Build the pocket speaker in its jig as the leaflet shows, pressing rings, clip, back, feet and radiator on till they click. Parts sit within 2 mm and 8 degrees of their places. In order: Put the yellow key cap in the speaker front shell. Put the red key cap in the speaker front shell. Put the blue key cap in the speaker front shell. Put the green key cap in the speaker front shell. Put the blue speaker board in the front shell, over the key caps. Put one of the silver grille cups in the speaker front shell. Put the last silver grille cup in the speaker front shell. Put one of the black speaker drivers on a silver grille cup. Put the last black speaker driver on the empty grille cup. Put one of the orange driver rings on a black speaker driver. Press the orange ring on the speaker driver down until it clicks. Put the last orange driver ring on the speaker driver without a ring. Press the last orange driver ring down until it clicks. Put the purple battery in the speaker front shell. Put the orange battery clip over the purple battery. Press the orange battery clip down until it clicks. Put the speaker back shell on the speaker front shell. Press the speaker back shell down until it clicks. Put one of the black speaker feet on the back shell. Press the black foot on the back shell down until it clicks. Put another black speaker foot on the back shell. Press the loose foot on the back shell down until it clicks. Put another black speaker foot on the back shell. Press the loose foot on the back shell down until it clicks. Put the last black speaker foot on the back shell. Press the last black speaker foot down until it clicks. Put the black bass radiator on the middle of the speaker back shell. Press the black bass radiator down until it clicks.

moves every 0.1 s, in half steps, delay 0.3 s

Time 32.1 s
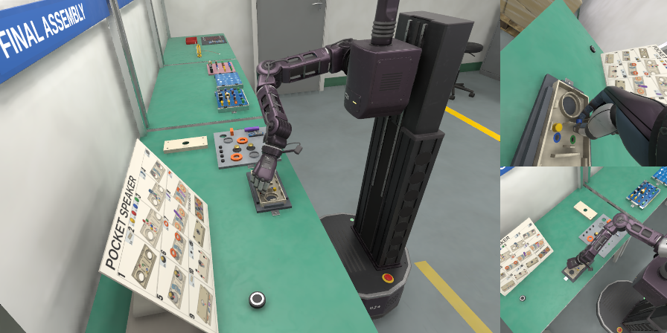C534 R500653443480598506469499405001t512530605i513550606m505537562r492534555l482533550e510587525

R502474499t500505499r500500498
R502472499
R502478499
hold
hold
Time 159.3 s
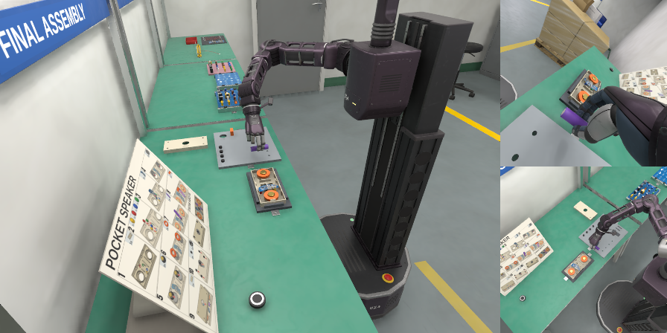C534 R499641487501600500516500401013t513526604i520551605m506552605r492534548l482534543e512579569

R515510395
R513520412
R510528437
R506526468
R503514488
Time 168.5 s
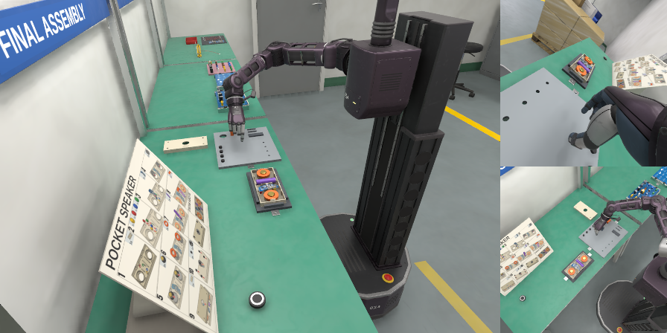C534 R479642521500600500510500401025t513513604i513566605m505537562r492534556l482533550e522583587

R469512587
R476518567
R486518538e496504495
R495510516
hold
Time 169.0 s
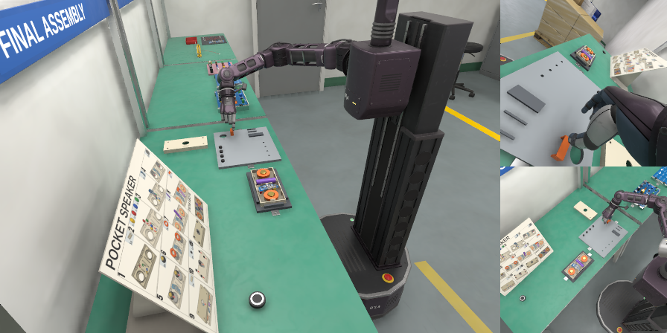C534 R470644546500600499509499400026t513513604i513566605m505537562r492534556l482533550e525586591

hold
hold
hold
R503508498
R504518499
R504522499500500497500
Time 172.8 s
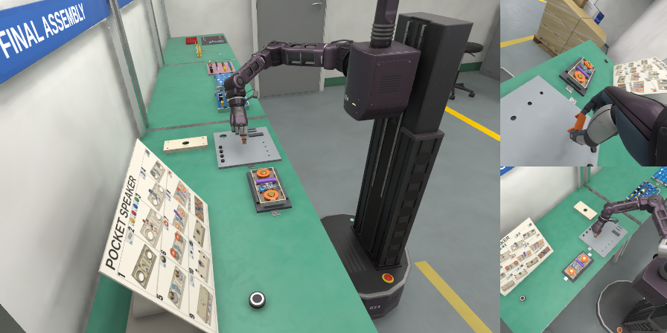C534 R485639503500600500513500401016t513519605i513559605m505538555r492535549l482534544e516580577

R539500400498498501500e475488425
R538500398
R538504398500498500500
R537510401500498500500
R534518416
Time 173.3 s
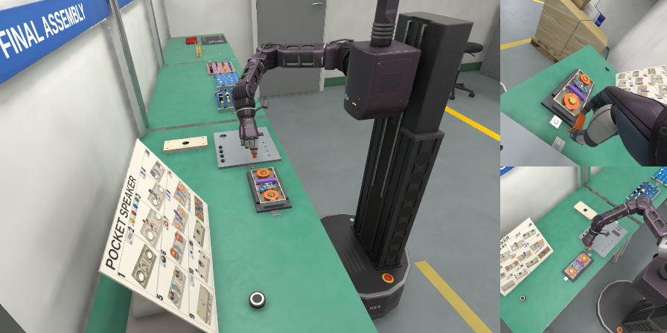C534 R495639477500600500515500401016t513519605i513559605m505538555r492535549l482535544e509578558

R525526440498498501500e497510444
R513526467
R506514488
hold
hold
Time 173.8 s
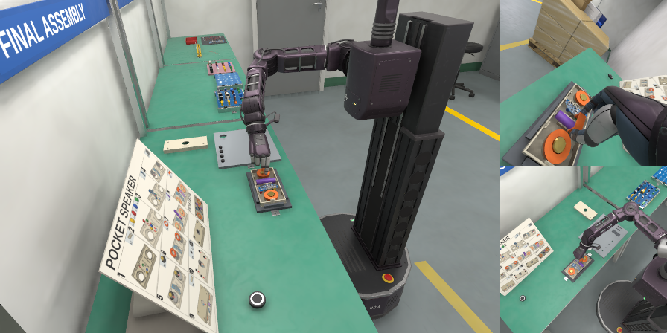C534 R502644457501600500517500401016t513519605i513559605m505538555r492535549l482535544e507580541

Rt501508498
R502500499
R502508499501502502500
R501514502501504502500
R503516500
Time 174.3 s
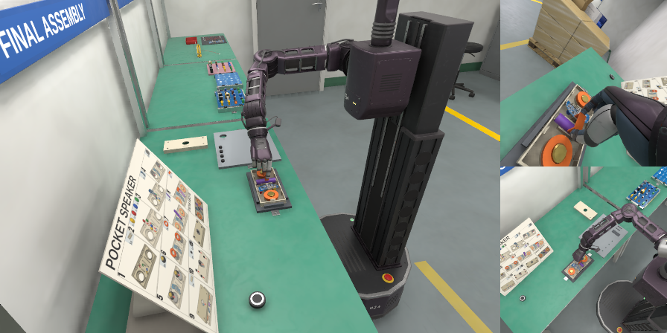C534 R502645456500600500517500401016t513519604i513559605m505538555r492535549l482535544e507581541

R503516500
R502514499
R502510499
R502506499
Rt501507499i500492498
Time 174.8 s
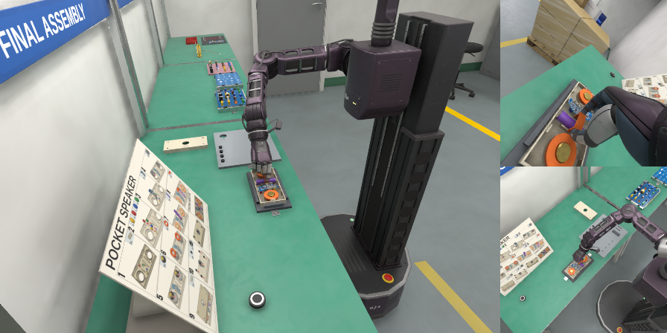C534 R502648457500600500515500401016t513520604i513559605m505538555r492535549l482535544e507582541

hold
hold
Rt501504499i501497499
Rt500501500i501500500
Rt500498500i501502500
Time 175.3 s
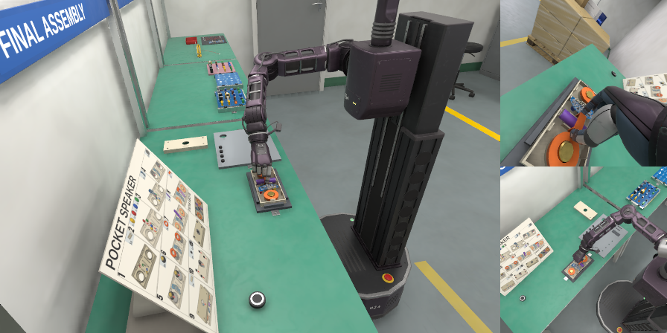C534 R502649457500600500515500401016t513519604i512559605m505538555r492535549l482535544e507583541

Rt499496500i500504500
Rt500497500i500503500
Rm500500501r500500501l500500501
R502494499
R502484499i500502501
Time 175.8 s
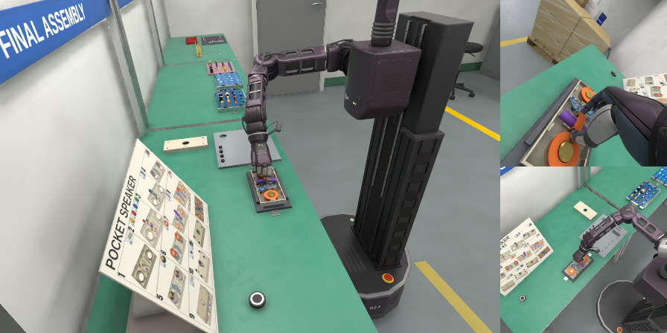C534 R502649457500600500515500401021t513516604i513562605m505538555r492535549l482535544e507583541

R503480498m500499502r500499501
Rm500499504r500499502l500500501
Rm500500505r500498503l501498503
Ri500500499m500500504
Rm500500503r500500502l500500502
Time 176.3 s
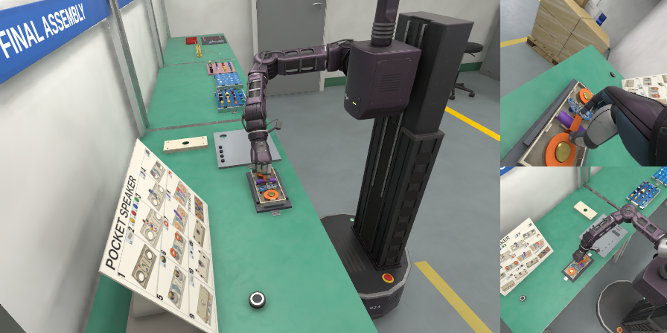C534 R502647457500600500515500401022t513515604i513564606m505537557r492534550l482535545e507581541

Rt499506500i499492500r500501503l500500503
Rt500512500i500489500
Rt499512500i500488500
Rt500504499i500495499
Rt500502500i500497500
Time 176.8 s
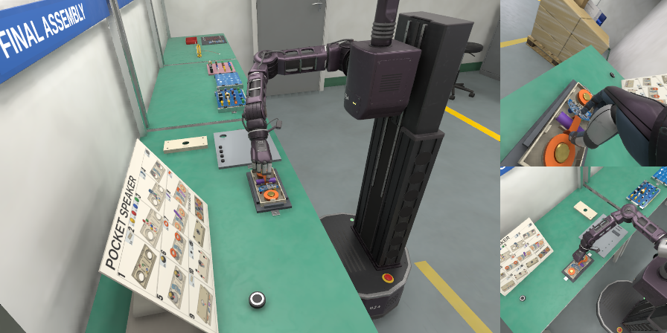C534 R502647457500600500515500401017t513518605i512560606m505537562r492534554l482533549e507582541

Rt500502499i500497499
Rt501507498i501493498m500500498r499500498l500500498
Rt500501500i500499500m500500501r499500500l500499500
Rt500503499i500497499m500500499r500500499l500500499
Rt500498501i500502501m500500501r500500501l500500501
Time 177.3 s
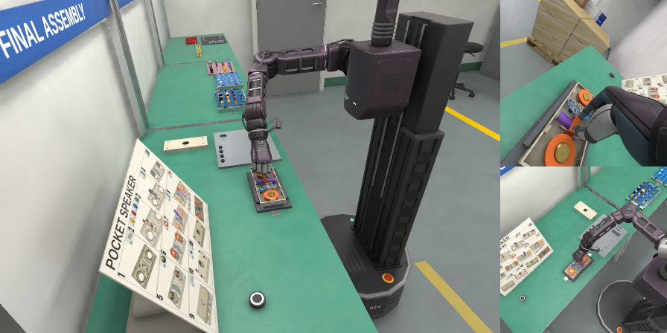C534 R502647457500600500515500401003t513528604i513550605m505537562r492534555l482533550e507582541

Rt500503499i500497499m500500499r500500499l500500499
R500502500t500499501i500501501m500500501r500500501l500500501
R500506500t500504499i500496499m500500499r500500499l500500499
R500510500t499498501i499504501m500500501r500500501l500500501
R502512499
R502512499t500497501
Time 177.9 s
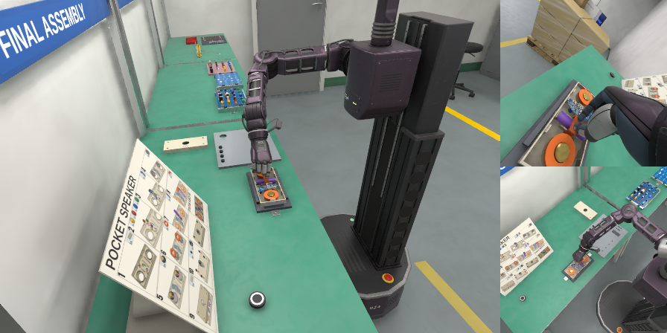C534 R502647457500600500515500401000t513531604i514547605m505537562r492534555l482533550e507582541

R502516499t500497501
R502520499i499505501
R503526500t500496501
R501528502i499506502
R502532499t500496501i499507502
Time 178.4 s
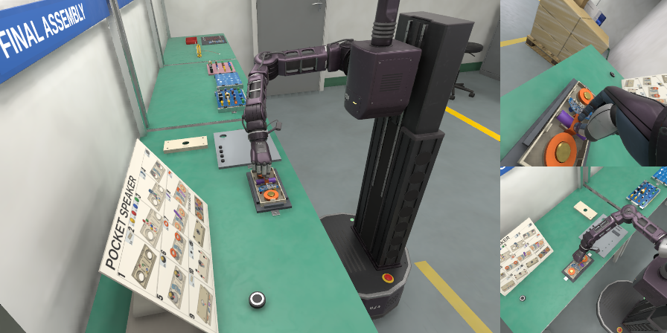C534 R502648456499600500515500401000t513530604i514547604m505537562r492534555l482533550e507583541

Rt500497501i499505502
Rt500503499i500499500m500500499r500500499l501500499
R501532502t500506499i500498499m500500497r500500497l501500498
hold
Rm500500497l501500498
R500524500t500504499m500500499
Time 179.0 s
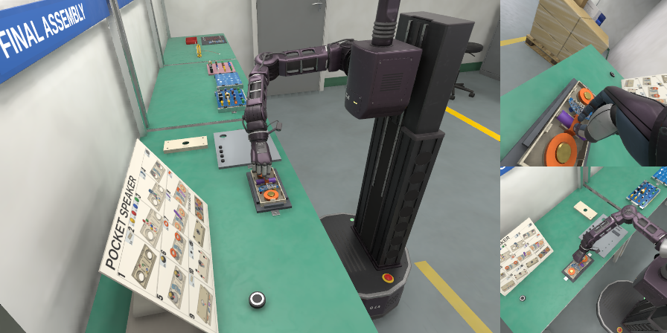C534 R502648456499600499515500401000t513529603i514546604m505537562r492534555l482533550e507584540

R502512499t501500500i500502501m500500501r500500501l500500501
R500496497t500496501i499506502m500500503r500500502e500488503
R502478499t500495501i499507502
R502470499t500495502i499507502r500500502l500500501
R503478500t500497501l500500501
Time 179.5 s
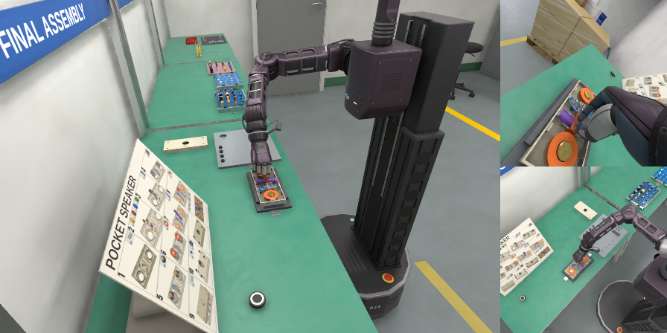C534 R502648457499600501515501401000t512531603i514546603m506537560r492533553l482533548e507583541

Ri500501500
hold
hold
hold
R502500499
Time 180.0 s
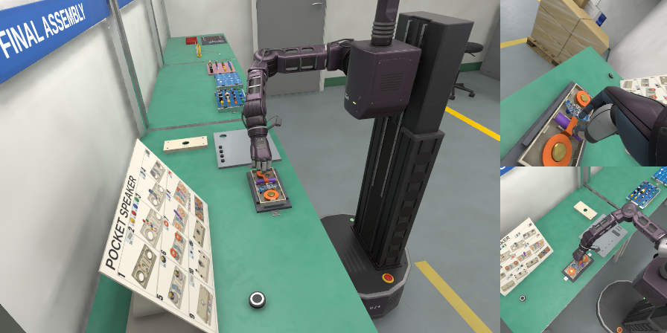C534 R502644457500600500515500401006t512526605i513553605m506537562r492533555l482533550e507580541

B500499501
R500500500 B499499503
R498500501500502500500 B499498504
R498500501 B499498505
R497500502500502500500 B499497506
R494500502500502500500 B499496507
R494498502500504500500 B499496507
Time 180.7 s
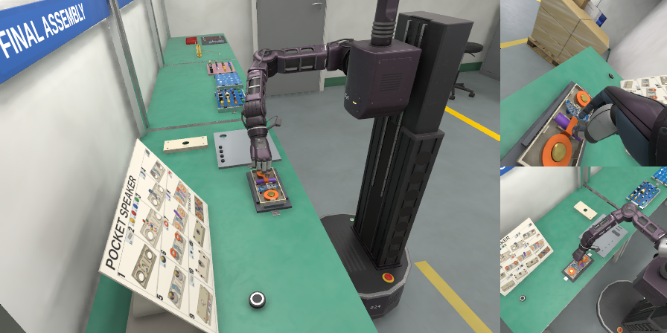C534 R502644457500600500515500401006t512526605i513553605m506537562r492533555l482533550e507580541

R494498502500504500500 B499496508
R494500502501504502500 B498495510
R492500503501504502500 B498494511
R492500506500506500500 B498494511
R490500507500506500500 B498494512
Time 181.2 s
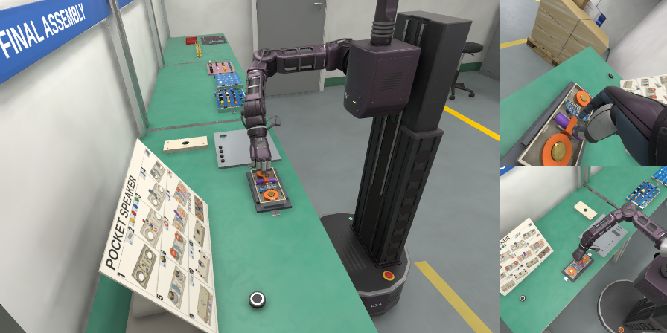C534 R502644457500600500515500401006t512526605i513553605m506537562r492533555l482533550e506580541

R489500506500506500500 B498494514
R488498504500506500500 B497493515
R488500504500506500500 B497492515
R488500507500506500500 B497492515
R486500508500508500500 B497492516
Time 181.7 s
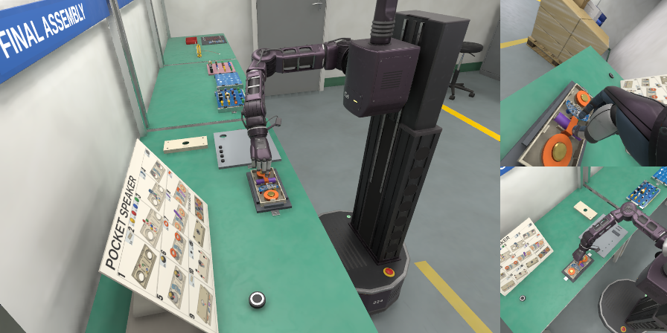C534 R502644457500600500515500401006t512526605i513553605m506537562r492533555l482533550e505580541

R485500507500508500500 B497491518
R488498507501508502500 B497491519
R486498508501508502500 B497490519
R485498509498508501500 B497490519
R482500509498508501500 B497490520
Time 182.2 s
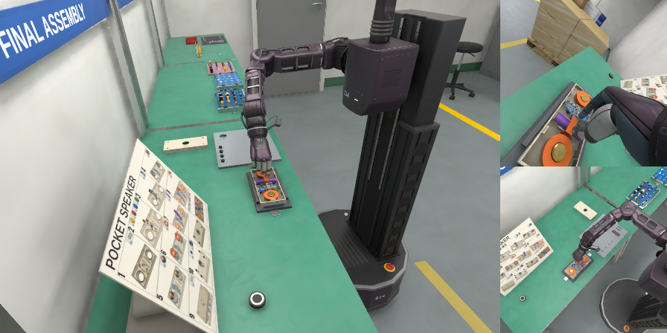C534 R502644456500600500515500401006t512526605i513553605m506537562r492533555l482533550e504579541

R482500509500508500500 B496490521
R483500508500508500500 B496489522
R483498508500510500500e498490507 B496488522
R482498509500510500500 B496488522
R480498510501510502500 B496489523
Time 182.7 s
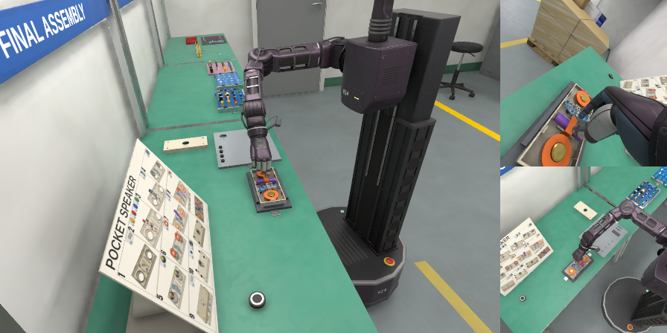C534 R502644456500600500516500401006t512526605i513553605m506537562r492533555l482533550e502579542

R480500510501510502500 B496489523
R482500509500510500500 B496488523
R480500510500510500500 B496488524
R480500513500510500500 B496488525
R479498511500510500500 B496487525
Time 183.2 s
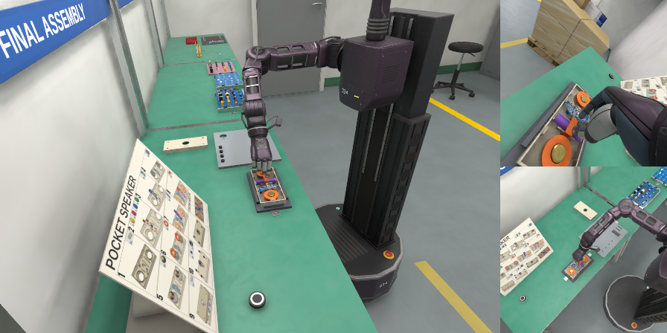C534 R502644456500600500516501401006t512526605i513553605m506537562r492533555l482533550e499578541

R480498510500510500500 B496487525
R480498510500512500500 B496487525
R480500510501512502500 B496488525
R480500510501510502500 B496488525
R479498511500510500500 B495487525
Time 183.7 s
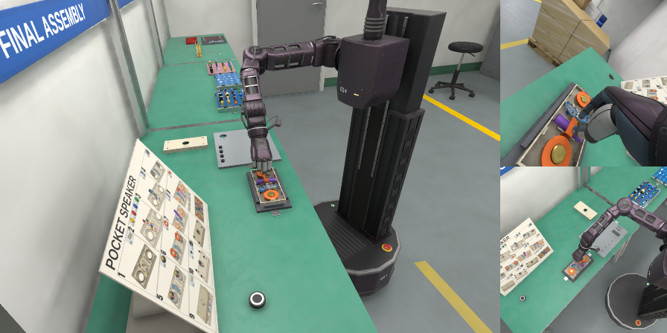C534 R502644456500600500516500401006t512526605i513553605m506537562r492533555l482533550e496577541

R479498511500510500500 B495487525
R479498511498510501500 B496487525
R480500510498510501500e497490510 B496488524
R479500509500510500500 B496487525
R480498510500510500500 B496488524
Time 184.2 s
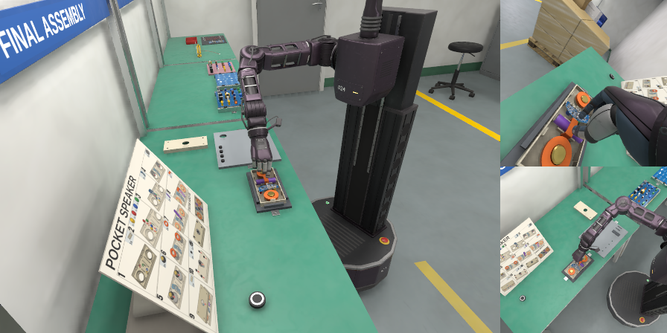C534 R503644456500600500516500401006t512526605i513553605m506537562r492533555l482533550e493576540

R480498513501512502500 B496488524
R481500512501512502500 B496488524
R482498509500510500500 B496488524
R480500510500508500500 B496488524
R480500510500510500500 B496488523
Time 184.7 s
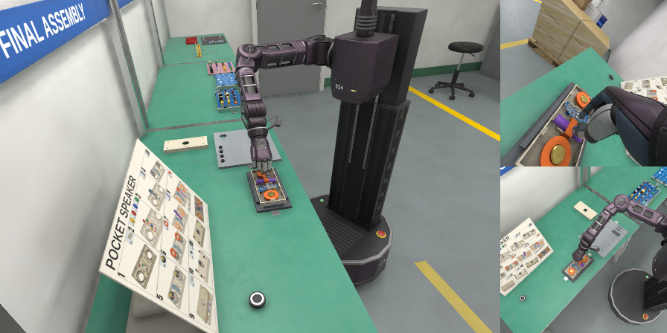C534 R502644456500600500516500401006t512526605i513553605m506537562r492533555l482533550e491574539

R483500511500510500500 B496488523
R483498511500510500500 B496489522
R485498509500508500500 B496489521
R483498508500508500500 B496490521
R482500509501508502500 B497490520
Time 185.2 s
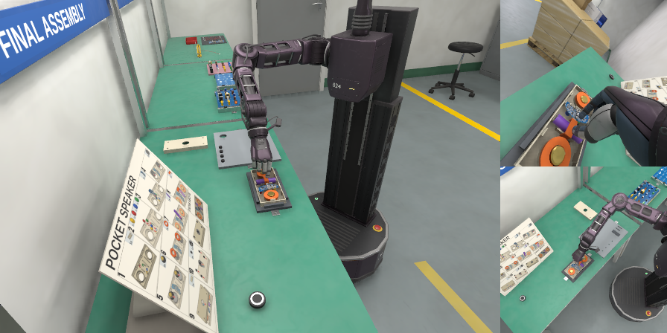C534 R503644456500600500516500401006t512526605i513553605m506537562r492533555l482533550e488574539

R483500508501510502500 B497490520
R485498509500508500500e496490511 B497490519
R485498509498508501500 B497491518
R486498508498508501500 B497491518
R488500507500508500500 B497491517
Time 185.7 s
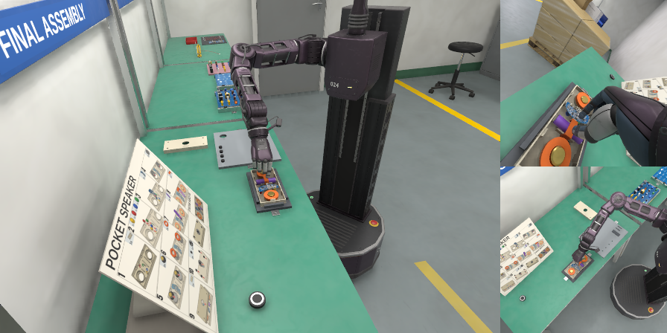C534 R503645455500600501516501401006t512526605i513553605m506537562r492533555l482533550e485573537

R488498507500506500500 B497492516
R489498509500506500500 B497493515
R490500507500506500500 B497493515
R490500507501506502500 B498493514
R489500506500506500500 B498493512
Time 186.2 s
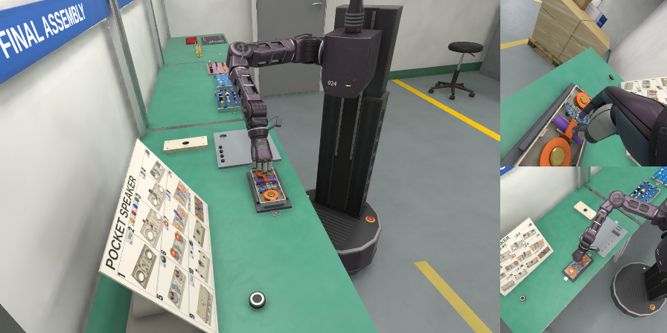C534 R503644455500600500517500401006t512526605i513553605m506537562r492533555l482533550e483572537

R491498505500504500500 B498494511
R492498506500504500500 B498495511
R494498505500504500500 B498495510
R495500504500504500500 B498495509
R495500504500504500500 B499496508
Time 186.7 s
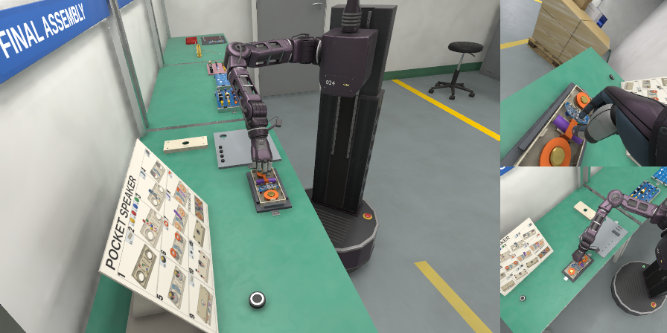C534 R503644456500600500517500401006t512526605i513553605m506537562r492533555l482533550e481572536

R495498504 B499497507
R497498502501502502500 B499497506
R498498504 B499497505
R500498503500502500500 B499498504
R498500501 B499499503
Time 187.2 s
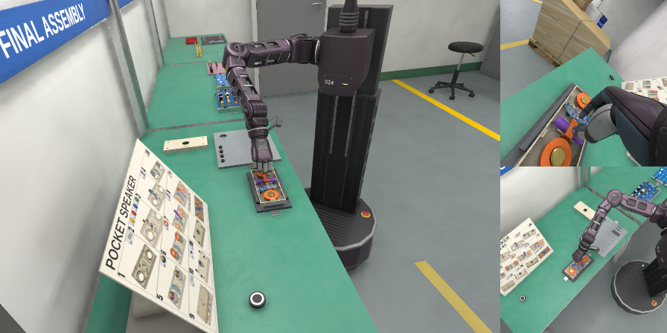C534 R503644455500600500517500401006t512526605i513553605m506537562r492533555l482533550e480572536

hold
hold
hold
Ri500501500m500500501
Rt500493502i500510502m499500509
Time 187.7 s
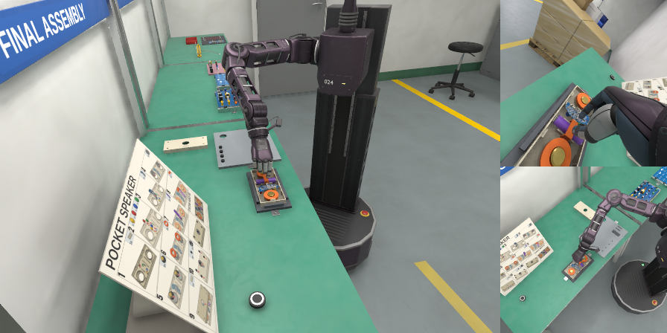C534 R503645455500600501517501401006t512526605i513553605m506537562r492533555l482533550e480572536

Rt500480502i502522502m498510527
Rt500470499i505529499m498532538
Rt501472497i505525497m500549531
Ri505515497m502539514
Rm502523502
Rt500497499m501509500
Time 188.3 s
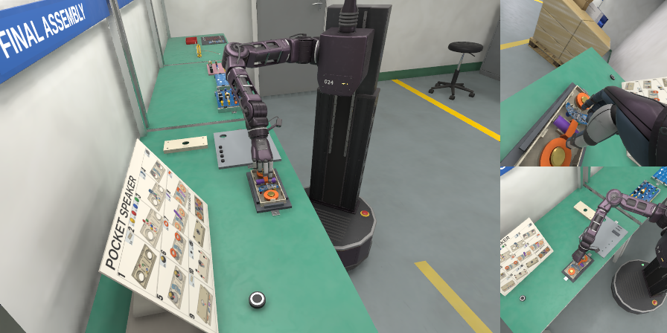C534 R503645455500600501517501401064t512498605i517583606m503566603r492533555l482533550e480572536

Rm500504500
hold
hold
R491490512
R475482527
R451480548
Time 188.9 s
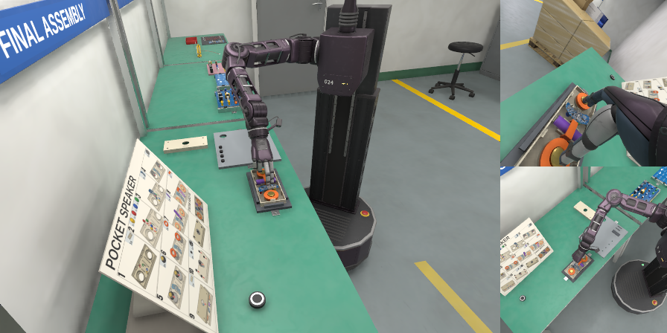C534 R503645455500600501517501401080t513489603i520588605m505589605r492533555l482533550e480572536

R433486564
R422492575
R419496578e473504589
R419498578e479506587
R419500578e484512588
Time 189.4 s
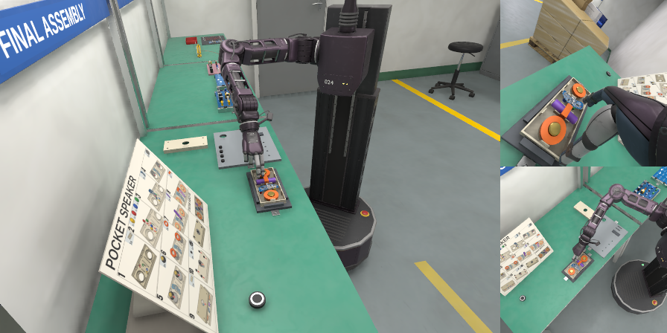C534 R492641466500600500517500401080t513489603i520588605m505589605r492533555l482533550e473572551

R417500579e489514584
R417500579
R416498577
R417500579
R416498577
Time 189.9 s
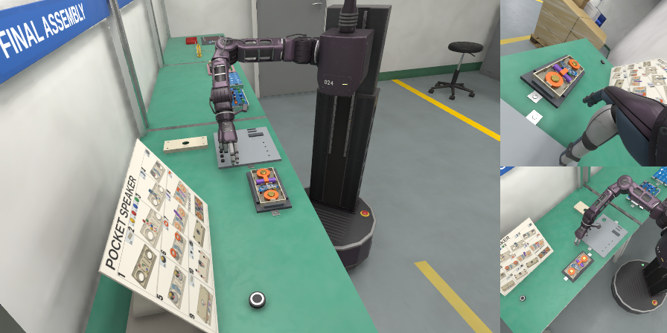C534 R470641486500600500517500401080t513489603i520588605m505589605r492533555l482533550e469574572

R417500579
R417500579
R417500576
R417500576
R416504577500500500500
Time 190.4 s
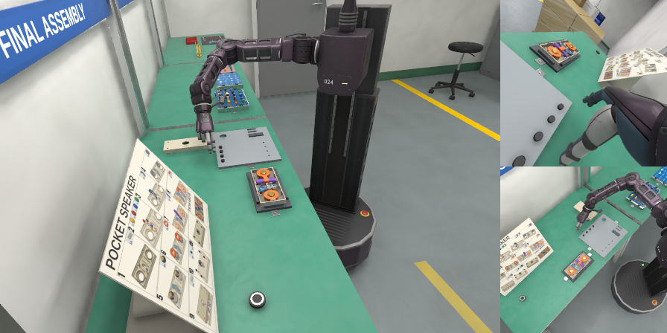C534 R449641506500600500517500401080t513489603i520588605m505589605r492533555l482533550e470579586

R419514575e496508488
R427524569
R447534549
R469542529
R487530513
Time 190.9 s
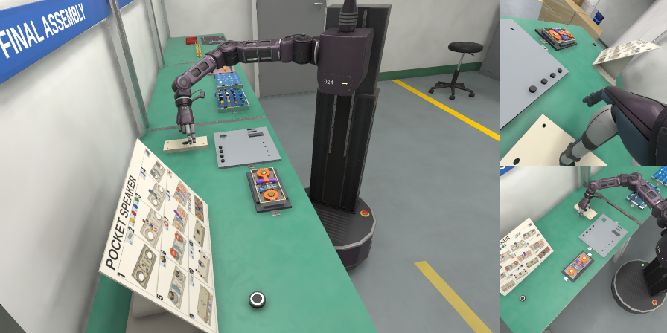C534 R427643525501600500517500401080t513489603i520588605m505589605r492533555l482533550e470581586

hold
hold
hold
hold
R503508500
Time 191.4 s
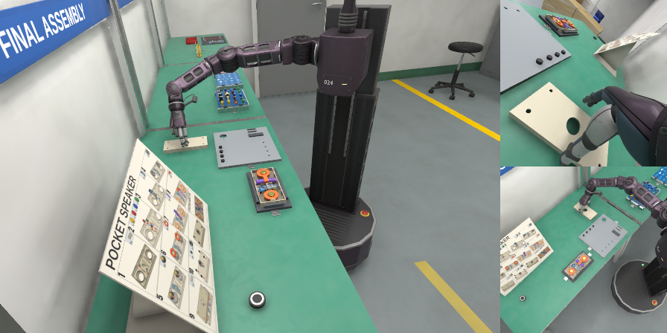C534 R421650531500600500517500401080t513489603i520588605m505589605r492533555l482533550e470585582

R504518502
R504522502
R501518502
R502514499
R503510500e502518496
R503506500
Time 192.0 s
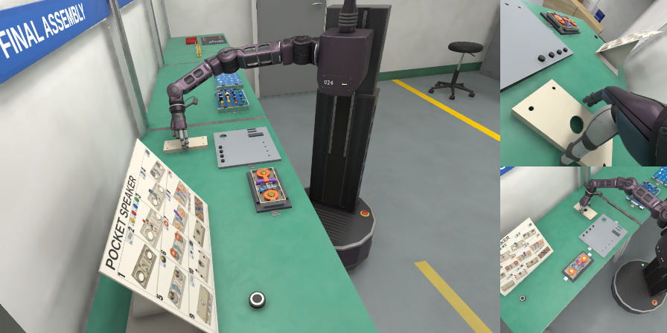C534 R421653531500600500517500401080t513489603i520588605m505589605r492533555l482533550e470587580

hold
hold
hold
hold
hold
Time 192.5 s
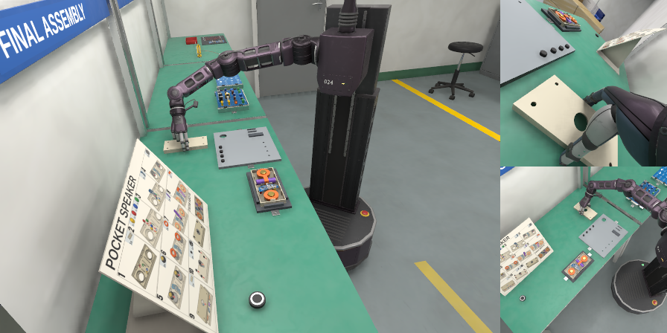C534 R421656531500600500517500401080t513489603i520588605m505589605r492533555l482533550e470589580

R504498499
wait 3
Rt500509501i500495500m500495500
hold
Rt500506501i500499500m500495500
Rt500502501i500502499m500495500
Rm500495500
Rm500499500
